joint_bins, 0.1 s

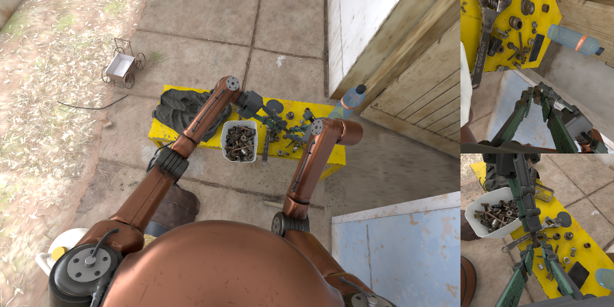R joints 42 -6 16 111 13 -111 112, 687 -186 613, 37 37 -85, 91 -35 24, 20. L joints 64 11 -18 62 87 -83 -146, 707 -126 626, -22 -87 -44, 17 -47 86, 21. Torso joints 158. Camera 249 8 1422, 36 5 -93, 15 -99 0

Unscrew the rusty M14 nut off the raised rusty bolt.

128 128 128 128 128 128 128 1 130 128 127 125 130 127 171 32 128
